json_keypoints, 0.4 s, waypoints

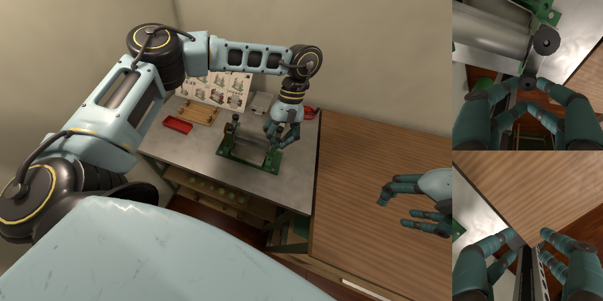R 371 -266 214, 0 0 -100, -51 -86 0, 32, tips 19 -24 131, 19 24 131, -19 24 131, -19 -25 131. L 447 25 178, -29 -14 -95, 42 -91 1, 18, tips 19 17 131, 19 -17 131, -19 -6 127, -19 6 127. Base. Head 29 56. Camera 117 33 561, 49 27 -83, 48 -88 0
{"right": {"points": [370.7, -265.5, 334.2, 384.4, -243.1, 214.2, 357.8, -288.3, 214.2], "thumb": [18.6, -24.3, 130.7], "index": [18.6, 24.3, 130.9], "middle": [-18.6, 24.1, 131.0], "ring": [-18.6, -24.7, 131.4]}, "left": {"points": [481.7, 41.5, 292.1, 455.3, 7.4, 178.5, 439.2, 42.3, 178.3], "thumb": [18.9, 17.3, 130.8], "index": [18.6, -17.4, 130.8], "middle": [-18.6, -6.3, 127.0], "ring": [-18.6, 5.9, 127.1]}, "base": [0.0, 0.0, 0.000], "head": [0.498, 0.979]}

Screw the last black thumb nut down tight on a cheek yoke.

{"right": {"points": [370.4, -265.9, 334.2, 383.9, -243.6, 214.2, 357.6, -288.5, 214.2], "thumb": [18.6, -24.9, 130.6], "index": [18.6, 24.1, 130.9], "middle": [-18.6, 24.7, 130.5], "ring": [-18.6, -25.3, 130.6]}, "left": {"points": [477.4, 17.0, 292.0, 440.5, 32.8, 178.4, 455.5, 50.3, 178.3], "thumb": [18.8, 4.9, 126.4], "index": [18.6, -0.5, 124.2], "middle": [-18.6, -1.6, 124.6], "ring": [-18.6, 1.0, 124.8]}, "head": [0.497, 0.979]}
